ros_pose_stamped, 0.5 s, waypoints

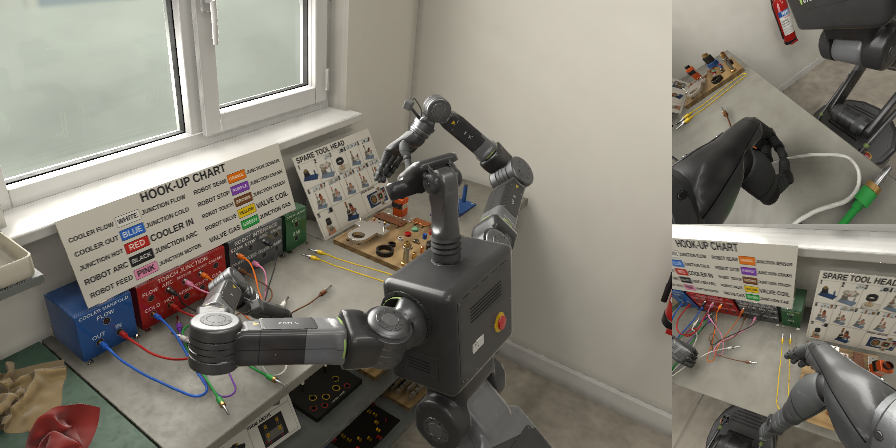R 396 -281 332, -27 55 -79, 94 -3 -34, 96, tips 15 -12 123, 21 106 124, 4 106 125, -13 107 122, -28 104 102. L 388 191 19, -22 6 -97, 24 97 0, 0, tips 18 -40 106, 19 -51 108, 7 -45 63, -10 -43 56, -22 -42 51. Base. Camera -433 986 974, 56 -68 -47, -77 -64 2
right_pose: {position: {x: 0.3955, y: -0.2811, z: 0.3315}, orientation: {x: -0.712, y: -0.623, z: -0.084, w: 0.314}}
right_gripper: {position: 0.0960}
right_thumb: {thumb_x: 0.0150, thumb_y: -0.0120, thumb_z: 0.1231}
right_index: {index_x: 0.0211, index_y: 0.1056, index_z: 0.1242}
right_middle: {middle_x: 0.0040, middle_y: 0.1063, middle_z: 0.1253}
right_ring: {ring_x: -0.0125, ring_y: 0.1067, ring_z: 0.1216}
right_little: {little_x: -0.0281, little_y: 0.1044, little_z: 0.1022}
left_pose: {position: {x: 0.3877, y: 0.1912, z: 0.0189}, orientation: {x: -0.119, y: -0.986, z: -0.015, w: 0.113}}
left_gripper: {position: 0.0000}
left_thumb: {thumb_x: 0.0181, thumb_y: -0.0396, thumb_z: 0.1061}
left_index: {index_x: 0.0193, index_y: -0.0510, index_z: 0.1080}
left_middle: {middle_x: 0.0067, middle_y: -0.0449, middle_z: 0.0630}
left_ring: {ring_x: -0.0099, ring_y: -0.0426, ring_z: 0.0559}
left_little: {little_x: -0.0217, little_y: -0.0416, little_z: 0.0513}
base: {forward: 0.0000, left: 0.0000, turn_left: 0.000}

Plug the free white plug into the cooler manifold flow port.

right_pose: {position: {x: 0.3958, y: -0.2812, z: 0.3314}, orientation: {x: -0.712, y: -0.623, z: -0.084, w: 0.313}}
right_thumb: {thumb_x: 0.0149, thumb_y: -0.0120, thumb_z: 0.1231}
left_pose: {position: {x: 0.3557, y: 0.2342, z: 0.0279}, orientation: {x: -0.143, y: -0.983, z: -0.016, w: 0.114}}
left_gripper: {position: 0.0002}
left_thumb: {thumb_x: 0.0221, thumb_y: -0.0645, thumb_z: 0.0870}
left_index: {index_x: 0.0254, index_y: -0.0269, index_z: 0.0868}
left_middle: {middle_x: 0.0067, middle_y: -0.0444, middle_z: 0.0633}
left_ring: {ring_x: -0.0102, ring_y: -0.0423, ring_z: 0.0559}
left_little: {little_x: -0.0214, little_y: -0.0416, little_z: 0.0512}
base: {forward: -0.0001, left: -0.0001, turn_left: 0.000}
